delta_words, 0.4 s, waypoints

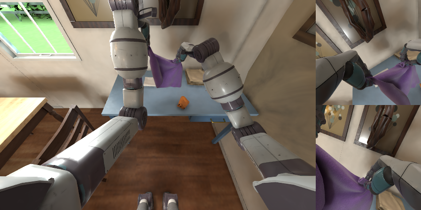R 141 350 692, -26 88 40, 0 -42 91, 2, tips 26 50 151, 30 75 155, 6 71 154. L -63 243 647, 9 98 16, -7 17 -98, 0, tips 20 -42 155, 29 -61 154, 6 -63 155. Base. Head 0 50. Camera 1544, 0 77 64, 100 0 0

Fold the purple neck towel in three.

R left 7 down 15 away 1 tipaway 0 close 2t498512496i500485495m500496498 L right 0t502476492i500511495m500508496 B500500500 E500500
